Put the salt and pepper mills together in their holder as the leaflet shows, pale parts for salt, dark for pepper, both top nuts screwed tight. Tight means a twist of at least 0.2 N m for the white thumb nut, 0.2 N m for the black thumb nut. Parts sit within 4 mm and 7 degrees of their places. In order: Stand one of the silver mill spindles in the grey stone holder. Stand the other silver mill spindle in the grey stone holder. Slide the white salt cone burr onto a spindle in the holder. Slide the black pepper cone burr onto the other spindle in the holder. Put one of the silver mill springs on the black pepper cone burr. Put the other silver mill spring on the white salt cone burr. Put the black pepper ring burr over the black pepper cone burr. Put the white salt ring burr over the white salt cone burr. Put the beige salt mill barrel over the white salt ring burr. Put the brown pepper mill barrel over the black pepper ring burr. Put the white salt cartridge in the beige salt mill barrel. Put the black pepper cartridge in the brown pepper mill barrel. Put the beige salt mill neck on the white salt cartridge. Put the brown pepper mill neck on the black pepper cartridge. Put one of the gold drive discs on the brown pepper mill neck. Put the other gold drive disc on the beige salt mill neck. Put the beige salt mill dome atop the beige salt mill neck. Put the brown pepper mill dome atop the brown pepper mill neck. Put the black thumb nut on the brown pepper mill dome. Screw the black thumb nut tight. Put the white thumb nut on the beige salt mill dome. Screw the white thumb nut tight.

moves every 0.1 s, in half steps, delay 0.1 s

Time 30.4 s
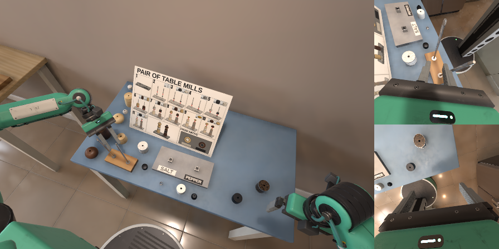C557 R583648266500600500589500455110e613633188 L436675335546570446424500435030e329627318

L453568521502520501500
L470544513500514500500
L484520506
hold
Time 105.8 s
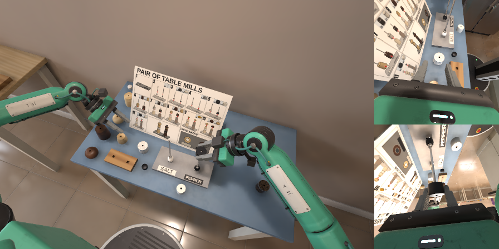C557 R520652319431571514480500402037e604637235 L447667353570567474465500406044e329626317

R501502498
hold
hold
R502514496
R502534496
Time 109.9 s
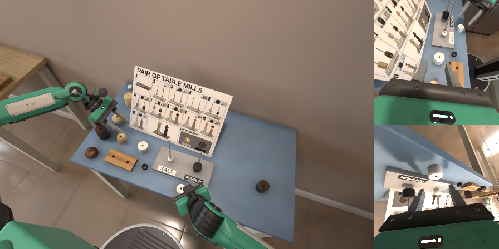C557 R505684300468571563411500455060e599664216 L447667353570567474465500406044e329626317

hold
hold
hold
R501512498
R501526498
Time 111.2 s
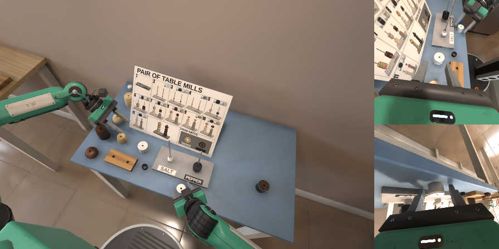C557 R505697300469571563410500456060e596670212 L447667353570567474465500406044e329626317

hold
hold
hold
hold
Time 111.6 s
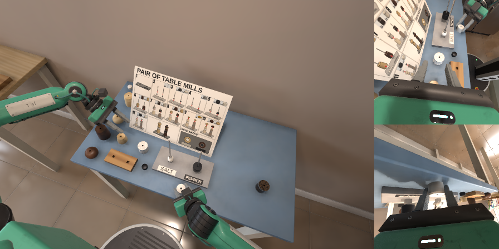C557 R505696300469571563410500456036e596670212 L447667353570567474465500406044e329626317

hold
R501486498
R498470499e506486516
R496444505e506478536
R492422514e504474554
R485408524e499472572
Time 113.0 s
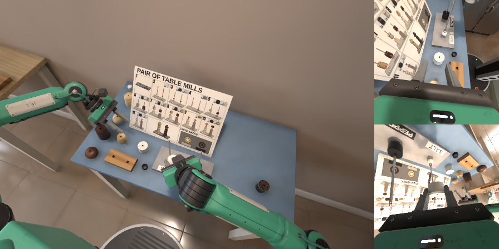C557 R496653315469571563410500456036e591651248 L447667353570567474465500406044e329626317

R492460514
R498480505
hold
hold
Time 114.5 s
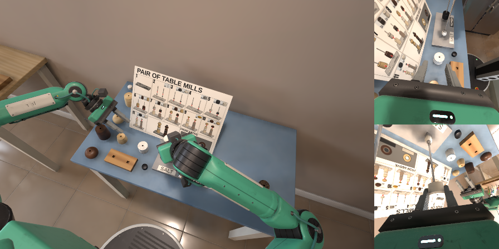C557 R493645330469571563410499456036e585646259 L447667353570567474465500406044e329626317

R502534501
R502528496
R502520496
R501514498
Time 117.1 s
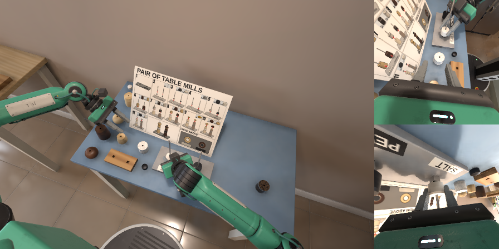C557 R493688331469571563410500456036e583669244 L446667354570567475466500406050e328626317

R515486465 L466512572501484503500
R531476441500498500500 L464514587501480503500
R544470421500494500514 L469516594501480503500
R559464412496484498500e571448424 L478516599501478503500e523508523
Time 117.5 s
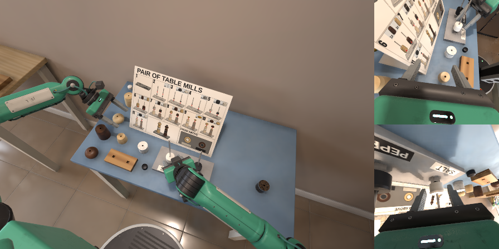C557 R496685324469571563410500456052e588667239 L440670368571568482476500403078e329627317

R567462414495476498500e577428416 L485518603501478503500e531510529
R573460419495472496500e574418408 L493518604501478503500
R579466426494470495500 L500518603501478503500
R590476440494466495500 L506516599503478503500
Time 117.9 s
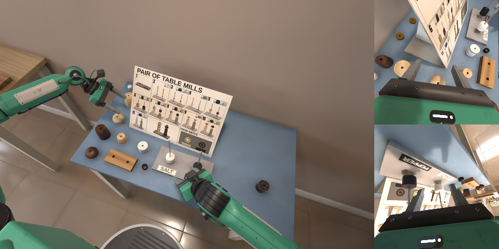C557 R509678307462573556418500443066e603655221 L436674389572569493491499400078e334629322

R603486456494464495500 L512514591503480503500
R611494473494464495500 L514510567501484503500
R612502484494464493500 L511506544502490501500
R611508492494464493500 L504502519502494501500
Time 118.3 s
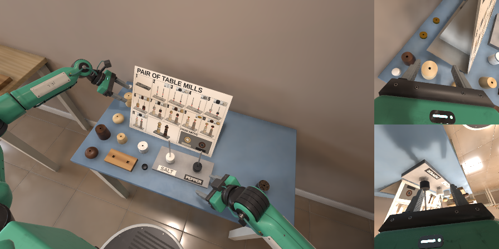C557 R529674298453577542434500425066e611640201 L438677408571571502504499400078e344633330

R613512498495464491500
R613516502495464491500 L501498498
R611518506497464492500
R610520509498464490500
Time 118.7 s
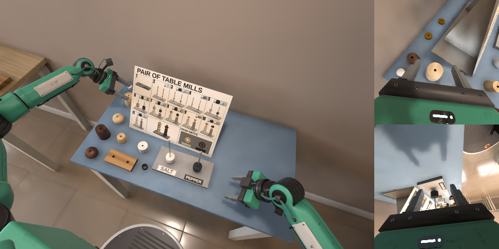C557 R556677297448582524459500409066e612637196 L438678410570571505507500400078e345633331

R611520512498464490500
R608522513498466490500
R602520512498468490500e498498545
R577516508500476491500
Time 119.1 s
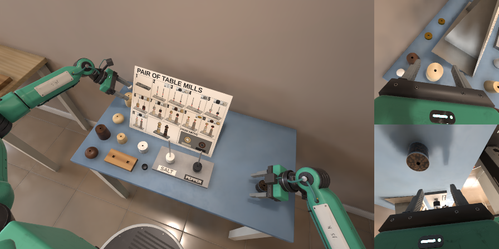C557 R576681299447584511480500402066e612637201 L438678410570571505507500400078e345633331

R552510506499484493500
R524506500500492496500
hold
hold
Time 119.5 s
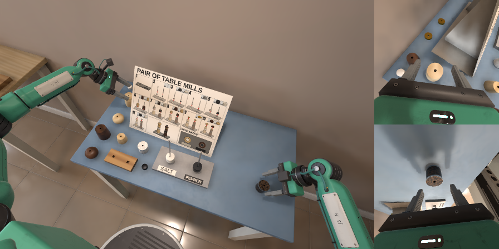C557 R588683301449586504493500400066e612637206 L439678410570571505507500400078e345633331

hold
R500498500
hold
L499506497
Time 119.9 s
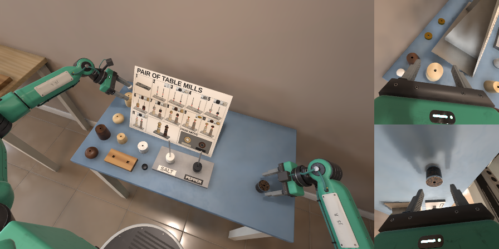C557 R588683301450586504493500400066e612637206 L438678410570571505507500400078e345633331

L499518497
L499538497
L501554498
L501554498
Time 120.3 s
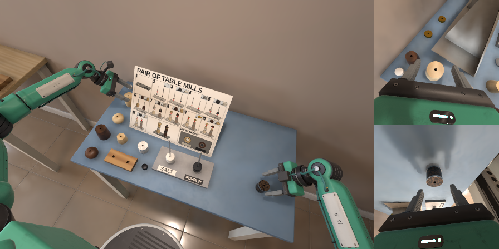C557 R588683301450586504493500400066e612637206 L438682410570571504506500400078e346635331

L498542499
L498522499
L499508497
hold
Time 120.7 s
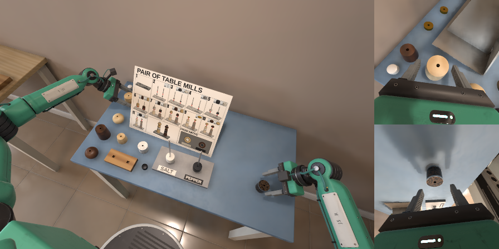C557 R588683301450587504493500400066e612637206 L438692410571571504506500400078e347638330

hold
L499498497500500500462
hold
hold
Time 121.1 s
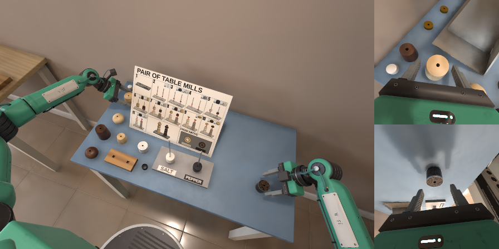C557 R588683301450586504493500400066e612637206 L438692410571571504506500400072e347638330

hold
hold
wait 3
L501480498
L500462496
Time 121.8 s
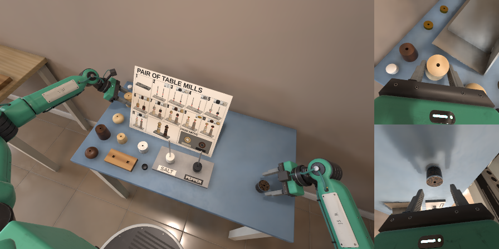C557 R588683301450586504493500400066e612637206 L438692410571571504506500400052e347638330

L492434479500502500500
L482416457500504500500e463460484
L474406440500506500500e449454471
L476410430500506500500e449456466
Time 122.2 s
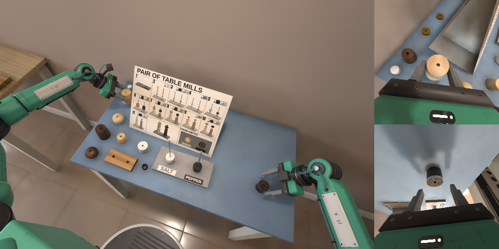C557 R588683301450586504493500400066e612637206 L437680406570571504505500400052e342633328

L493416422500510500500
L516422420500514500500
L542430420498516499500
L561440422498518499500
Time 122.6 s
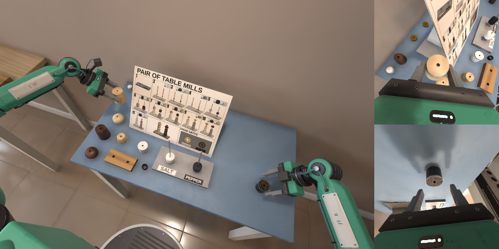C557 R588683301450586504493500400066e612637206 L435663391570571500499501400052e333625322

L575450424498520499500
L581456427500520500500
L586460429500520500500
L588462434501520498500
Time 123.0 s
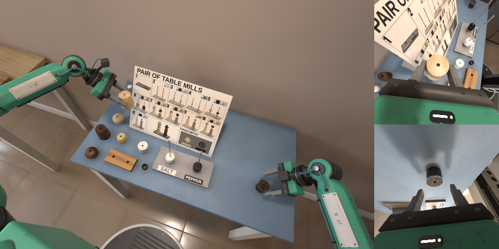C557 R588683301450586504493500400066e612637206 L450652376570571490486500401052e336624325

L592468436499520497500e561504545
L593470439498520499500e568498548
L593470439500520500500
R499500497 L593472439500520500500
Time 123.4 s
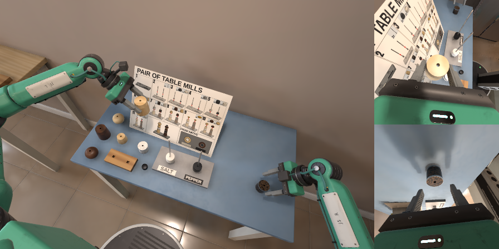C557 R588683301450587504493500400066e612636206 L469646363568571480472500404052e348624334

L592472440501518498500
L586474444501518498500
L565478457500514500500
L541486472500508500500
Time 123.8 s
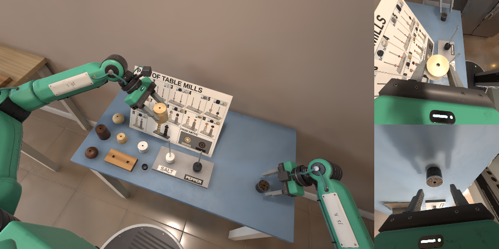C557 R588684301450586504493500400066e612637206 L488640351564571471459500409052e364625343

L517492486
L504496495499502497500
hold
hold
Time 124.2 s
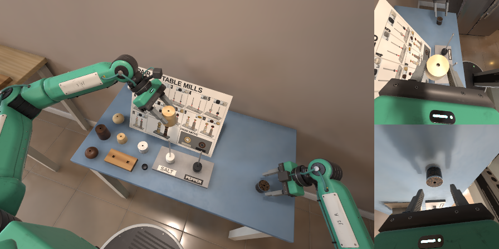C557 R588684301450586504493500400066e612637206 L494638347563571469455500411052e370624345

hold
hold
L496498498
hold
hold
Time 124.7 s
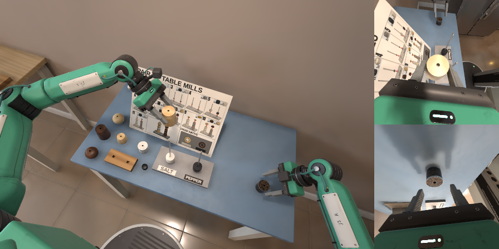C557 R588684301450586504493500400066e612637206 L494639348563571468455500411052e370625345

hold
L498498484
L499498467
L501500439
L503500420e498492499
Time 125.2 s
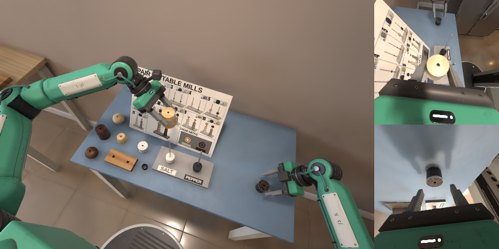C557 R588684301450586504493500400066e612637206 L494639345563571468455500411052e369625345

L504500418
L501504435500500500500
L500522461
L499538482
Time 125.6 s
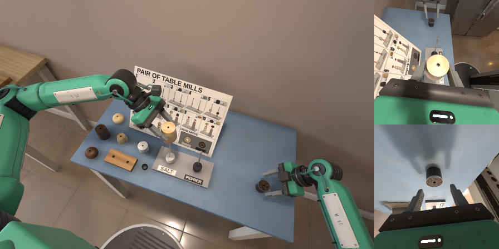C557 R588684301450586504493500400066e612636206 L495640328563571469455500411052e368624344

L498548495
L496550498
L496540498
L498526499
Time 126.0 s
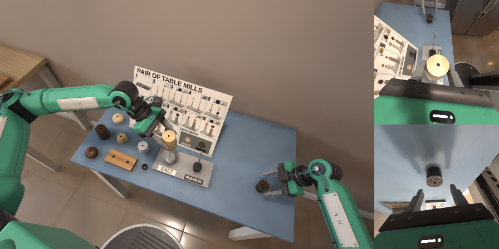C557 R588684301450586504493500400066e612636206 L495649327563571468455500411052e367628344

L498516499
L498514499
hold
hold
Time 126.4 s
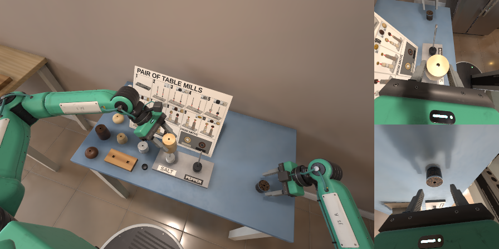C557 R588684301450586504493500400066e612636206 L495654327563571468455500411052e367630343

hold
L499514497
L499534497
L498562499
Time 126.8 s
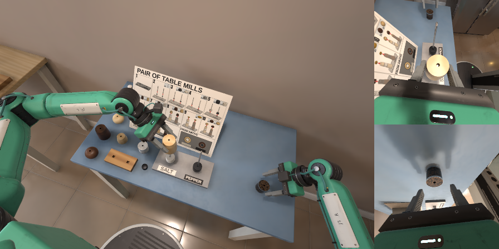C557 R588684301450586504493500400066e612636206 L495656327563571468455500411052e367631343

L496580498e497532492
L496590498e497532492
L498588499
L498584499
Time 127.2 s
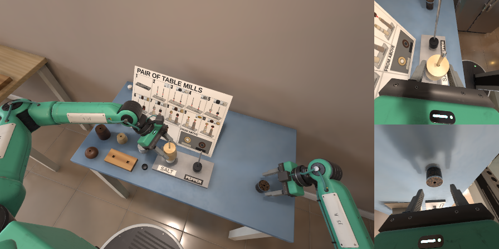C557 R588684301450586504493500400066e612637206 L495673327563571468455500411052e366637341

L496574498
L496552498
L498532499
hold
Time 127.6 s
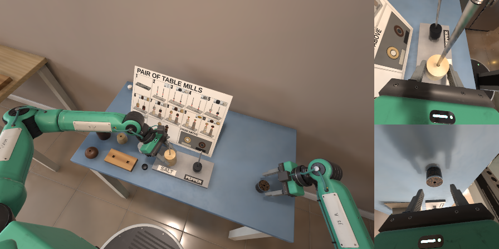C557 R588684301450586504493500400066e612637206 L495687327563570468455500411052e366643339

L499502497
hold
hold
hold
L498500499500500500516
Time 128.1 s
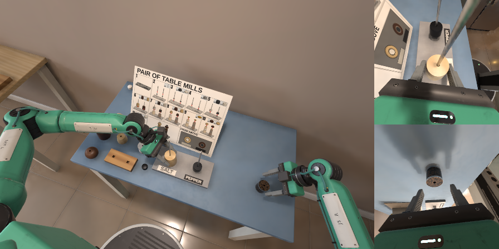C557 R588684301450586504493500400066e612637206 L495688327563571468455500411052e366644339

hold
L498498499
hold
L496496500
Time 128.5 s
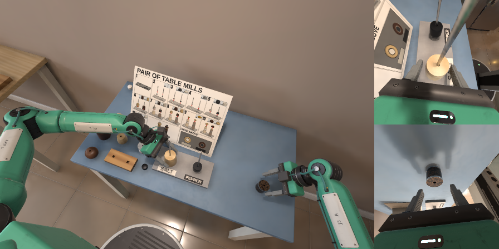C557 R588684301450586504493500400066e612637206 L495688327563571468455500411068e366644339

L485494504
L470490513
L442482527
L420476537499500497510
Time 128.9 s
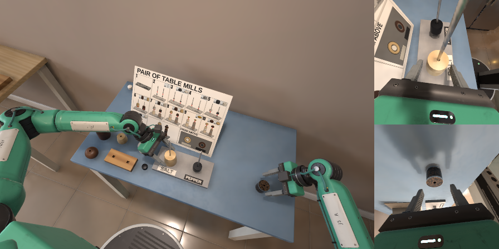C557 R588684301450586504493500400066e612637206 L491687329563571468455500411068e363643338

L405480541496500489500
L400486538492500483500
L398488538491502485500
L400488537494504489500e433472455
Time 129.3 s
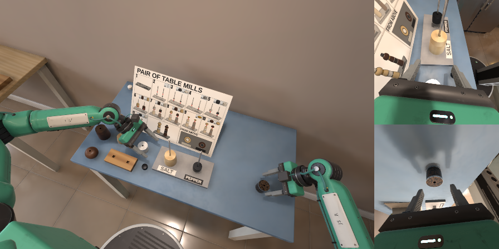C557 R588683301450586504493500400066e612637206 L471683338569564466455500410078e346639329

L419490530
L435494523497502497500
L449494517
L449494517500504500500
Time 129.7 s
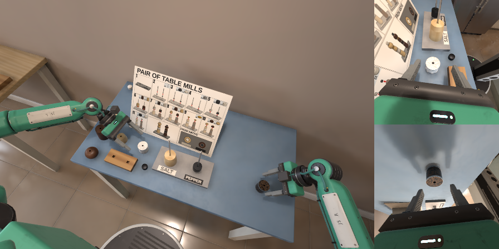C557 R588684301450586504493500400066e612637206 L454681345571560463454500411078e333633320

L433492523502506501500
L412492531503506503500
L399490536503506508500
L397488540504508511500
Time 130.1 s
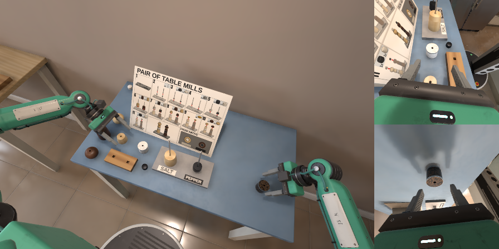C557 R588684301450586504493500400066e612637206 L439680350569561461451500413078e328630316

L399490540508510512500
L404490538508510512500
L426492528506508511500
L451494517505504509500
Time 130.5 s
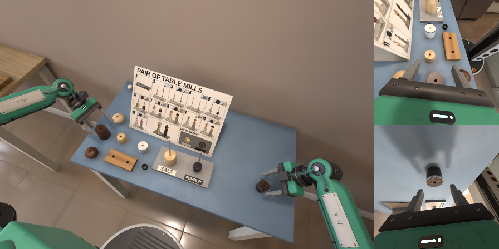C557 R588684301450586504493500400066e612637206 L419678358561568460445500416078e323625311

L478498505
L493498501
hold
hold
hold
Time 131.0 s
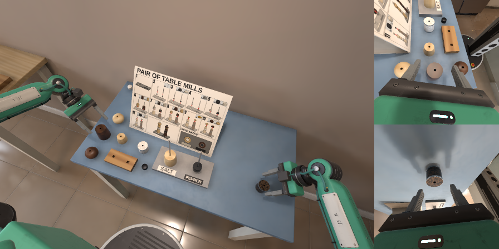C557 R588684301450587504493500400066e612637206 L415678360559571461445500417078e322624310

hold
L502498496
L503498497
hold
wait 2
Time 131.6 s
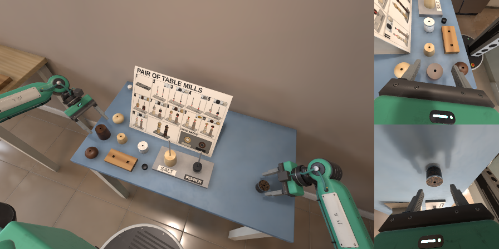C557 R588683301450587504493500400066e612637206 L415678360559571461445500417078e323624310

L499512497
L499530497
L501550498
L501558498
L499550497
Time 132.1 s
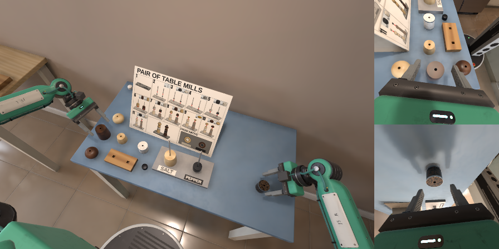C557 R588683301450587504493500400066e612637206 L415684360559571461445500417078e323625310

L498534499502500501500
L499516497
hold
L501498498
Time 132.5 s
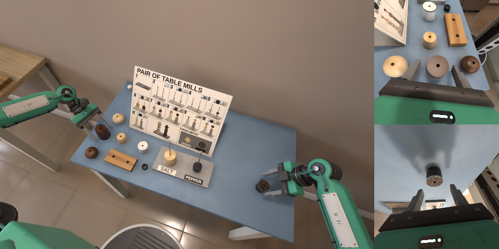C557 R588683301450587504493500400066e612637206 L415692360559571461444500417078e324628311

L500498500500500500462
hold
hold
hold
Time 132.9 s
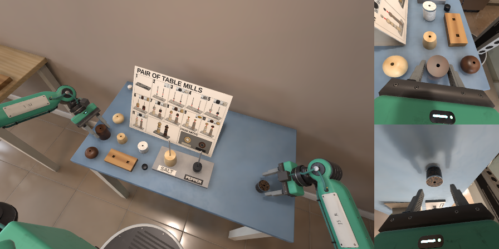C557 R588683301450587504493500400066e612637206 L415692360559571461444500417051e324628311

hold
hold
L502480496
L506462496500498500500
L528442491500488500500
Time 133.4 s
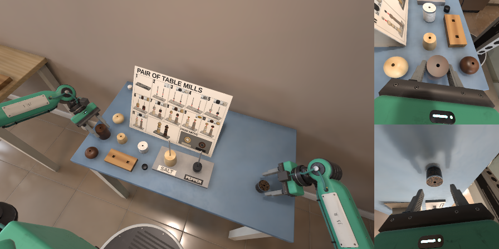C557 R588684301450587504493500400066e612637206 L415690360559571461444500417051e324627311

L553432484500478500500
L575430479501468498500e494480495
L588436476501464498500e499482502
L595440474501460498500e504492506
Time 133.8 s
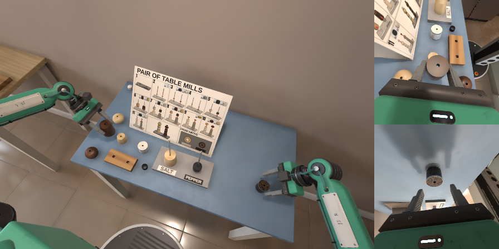C557 R588683301450586504493500400066e612637206 L427677357564571472460500408051e322624310

L594440476500460500500
L592440475501460498500
L592438475501460498500
L590440474501460498500
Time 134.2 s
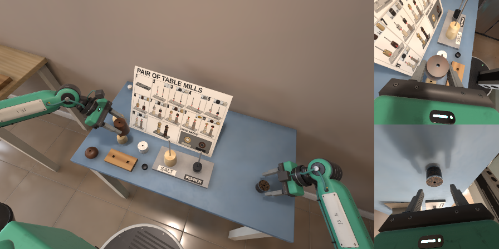C557 R588684301450586504493500400066e612637206 L447665352570571491487500401051e324623312

L590440474500460500500
L590440474498460499500
L588442474499458497500e576508569
L587446473501458498500e596504575
